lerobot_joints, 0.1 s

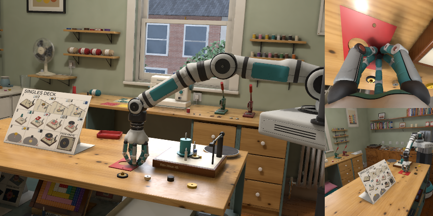R joints -31 77 47 0 56 -141, 672 367 20, 0 0 -100, -99 14 0, 23, tips 0 -19 146, 19 -7 147, 12 17 147, -12 16 146, -18 -6 146. Torso joints 781. Base. Camera -570 1277 538, 75 -63 -17, -64 -77 5
{"j1.pos": -30.9, "j2.pos": 77.5, "j3.pos": 46.5, "j4.pos": 0.0, "j5.pos": 55.7, "j6.pos": -141.3, "grip.pos": 15, "thumb_x.pos": 0.0, "thumb_y.pos": -19.4, "thumb_z.pos": 146.2, "index_x.pos": 19.4, "index_y.pos": -6.6, "index_z.pos": 146.7, "middle_x.pos": 12.1, "middle_y.pos": 16.5, "middle_z.pos": 146.7, "ring_x.pos": -11.5, "ring_y.pos": 15.5, "ring_z.pos": 146.4, "little_x.pos": -18.3, "little_y.pos": -6.3, "little_z.pos": 146.4, "t1.pos": 781.2, "forward.pos": 0.0, "left.pos": 0.0, "turn_left.pos": 0.0}

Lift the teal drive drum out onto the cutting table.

{"j1.pos": -30.9, "j2.pos": 76.8, "j3.pos": 47.1, "j4.pos": 0.0, "j5.pos": 55.9, "j6.pos": -141.3, "grip.pos": 16, "thumb_x.pos": 0.0, "thumb_y.pos": -21.5, "thumb_z.pos": 146.2, "index_x.pos": 20.1, "index_y.pos": -7.0, "index_z.pos": 146.7, "middle_x.pos": 12.8, "middle_y.pos": 17.9, "middle_z.pos": 146.8, "ring_x.pos": -12.6, "ring_y.pos": 17.3, "ring_z.pos": 146.4, "little_x.pos": -20.6, "little_y.pos": -6.7, "little_z.pos": 146.6, "t1.pos": 781.3, "forward.pos": -0.2, "left.pos": -0.1, "turn_left.pos": 0.0}
